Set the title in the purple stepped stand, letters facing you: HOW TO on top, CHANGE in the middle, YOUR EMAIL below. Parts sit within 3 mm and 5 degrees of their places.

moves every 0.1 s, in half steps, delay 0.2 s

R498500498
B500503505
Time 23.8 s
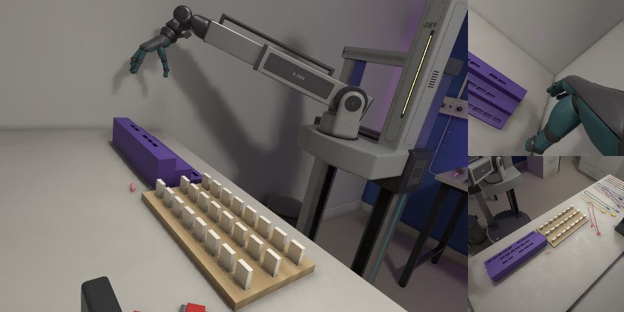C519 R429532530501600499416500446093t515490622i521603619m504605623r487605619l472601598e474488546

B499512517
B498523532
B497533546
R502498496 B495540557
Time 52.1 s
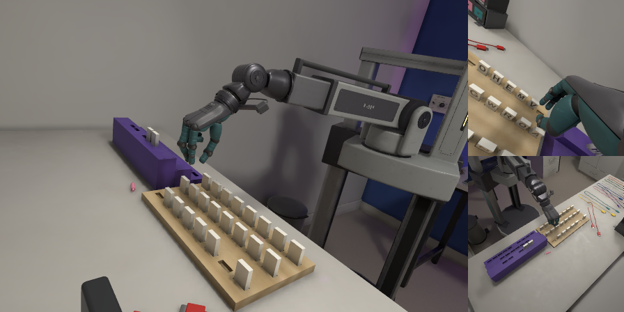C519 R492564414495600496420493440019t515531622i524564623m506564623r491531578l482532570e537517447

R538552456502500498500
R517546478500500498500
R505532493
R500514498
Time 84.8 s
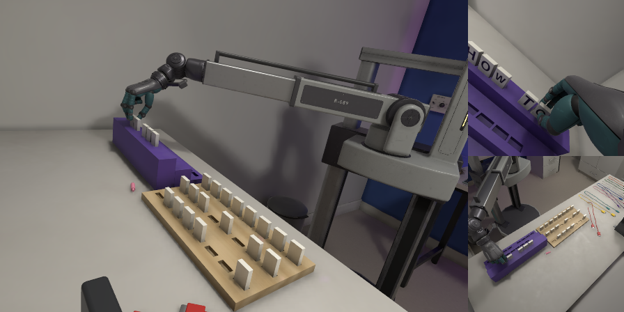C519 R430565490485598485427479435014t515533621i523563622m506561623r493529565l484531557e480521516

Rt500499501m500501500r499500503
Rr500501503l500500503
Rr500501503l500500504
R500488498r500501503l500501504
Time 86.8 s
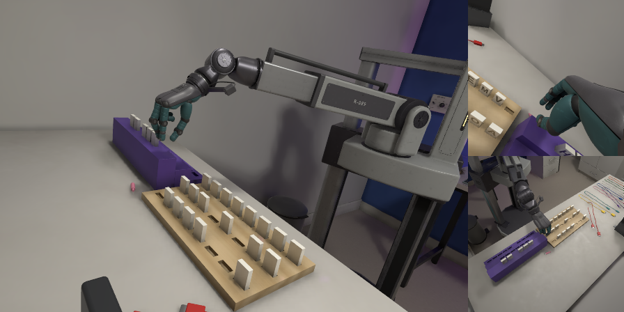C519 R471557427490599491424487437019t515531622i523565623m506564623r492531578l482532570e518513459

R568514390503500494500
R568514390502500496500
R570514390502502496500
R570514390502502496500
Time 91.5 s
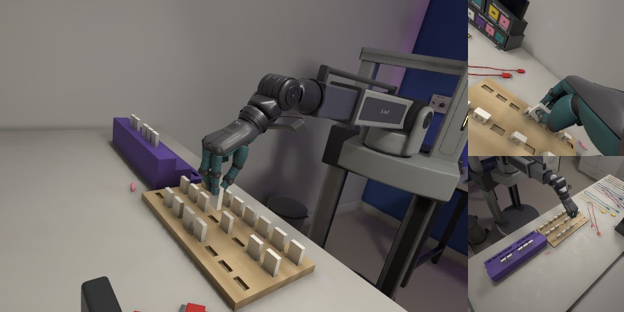C519 R503563387494599490421489439005t515539622i524560622m506558623r492529565l483531557e546518427

R445484612489500507500
R445484612491500507500
R445484612491500507500
R445484612491500507500
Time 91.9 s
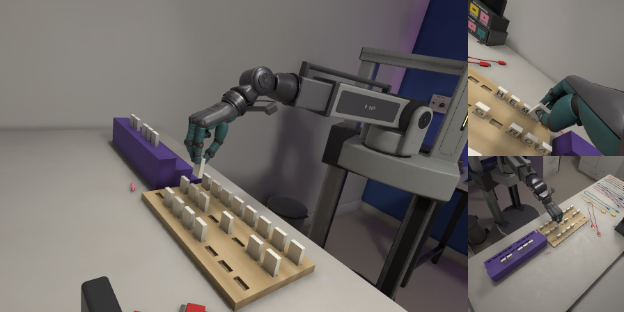C519 R491559412489598482422480441005t515539622i524560622m506558623r492529565l483531557e539517451

R447482612491500505500
R448484610493500505500
R446492610493500505500
R448506606496500503500
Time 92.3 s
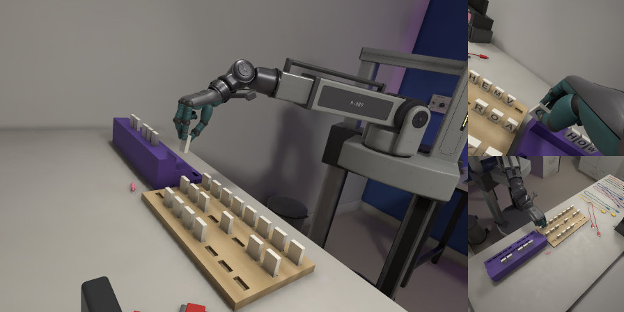C519 R479555438484595474424472442005t515539622i524560622m506558623r492529565l483531557e530517474

R459536582498502502500t500515494r500500498l501500500
R471564551
R485564522
R497548506
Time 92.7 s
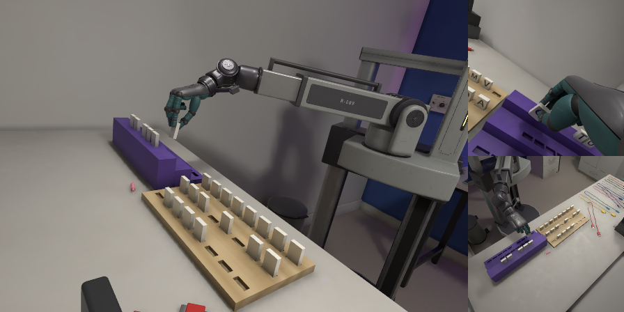C519 R469558460481594470424467444005t515539622i524560622m506558623r492529564l483531557e521521494

R500526498
R501508496
hold
R500500498
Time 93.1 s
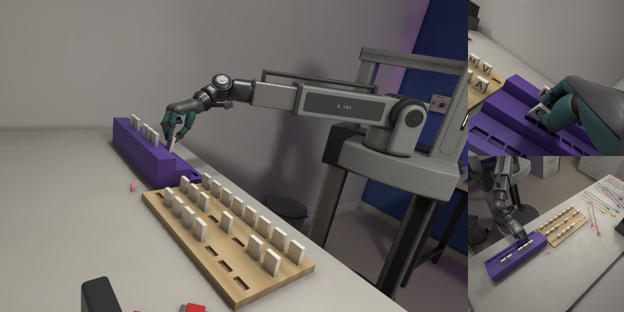C519 R467568463481594470424467444005t515539622i524560622m506558623r492529564l483531556e520529497

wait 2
R501500496
hold
R501500496
hold
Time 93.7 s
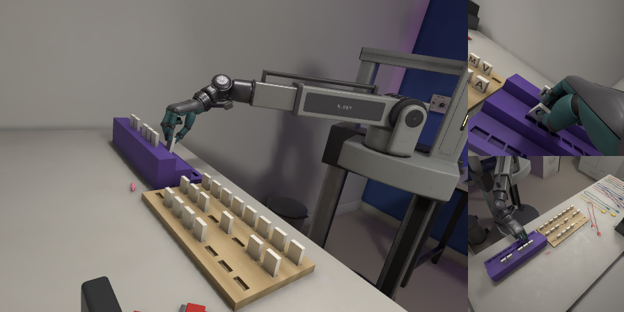C519 R467568463481594471424467444005t515539622i524560622m506558623r492529564l483531556e520529497

hold
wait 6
R500500498500498502500
R504502501497498508500
R506504503495498507500
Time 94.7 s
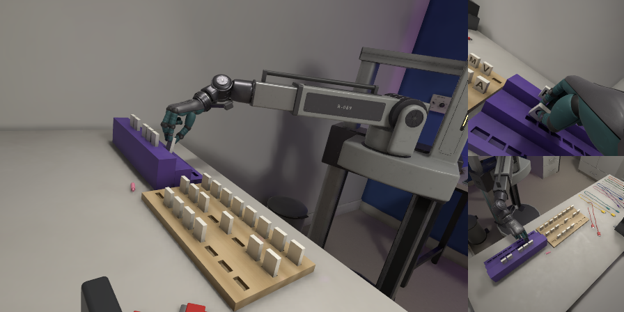C519 R467568463481594471424467444005t515539622i524560622m506558623r492529564l483531556e520529496

R504506501
R502508498500500502500
R502508498
R502506500
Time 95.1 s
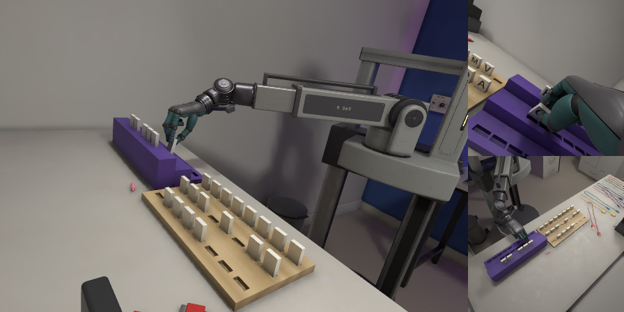C519 R468569463478592468426463444005t515539622i524560622m506558623r492529564l483531556e522532498

R501504504
R499504504502500496500
R498504500505498493500
R495504495509498489500
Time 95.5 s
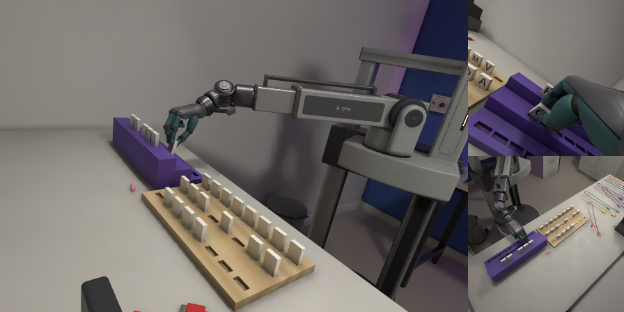C519 R468571464477592468426463444005t515539622i524560622m506558623r492529564l483531556e523533498

R493504491518498488500
R492502487522498489500
R494504485522498489500
R494504487519500490500
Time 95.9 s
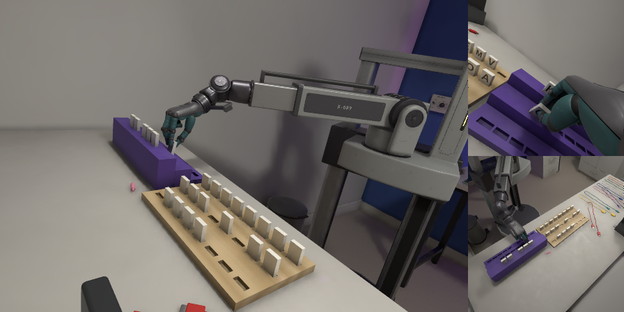C519 R467572463487597479425476439005t515539622i524560622m506558623r492529564l483531556e517529494

R496504487517500494500
R497504490514500498500
R499504494508500499500
R501502496t501514494m499489494
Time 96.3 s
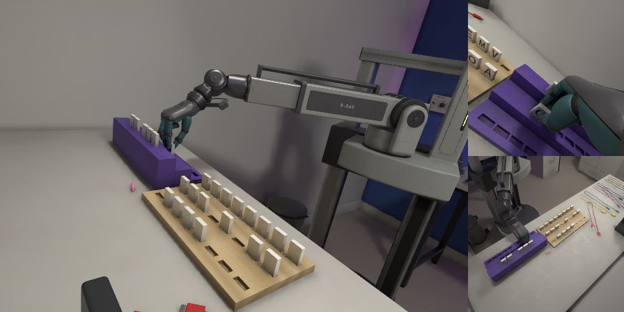C519 R467573462492599492424488436005t515539622i524560622m506558623r492529564l483531556e514525488

hold
hold
hold
hold
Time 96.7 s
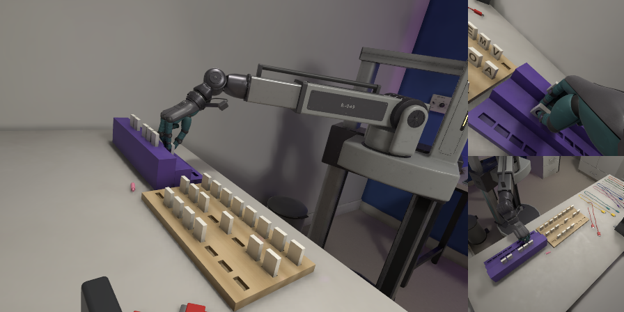C519 R467573461492599493424489436005t515538622i523559622m505557622r492529564l483531556e514525488

hold
R501504496
hold
hold
R498500498
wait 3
R502504498491498511500t501514495i499495499m500491496
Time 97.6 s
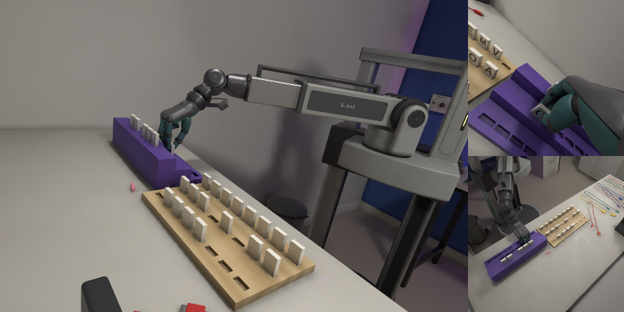C519 R467573461492599493424489436005t515538622i523559622m505557622r492529564l483531556e514525487

R504504501484498518500t500506498i500498499m500496498r500500499
R502504500488500513500t500499500i500500499m500500499r500500501
Ri500501500m500500499r499500500
Rt500499500m500500499r500500499
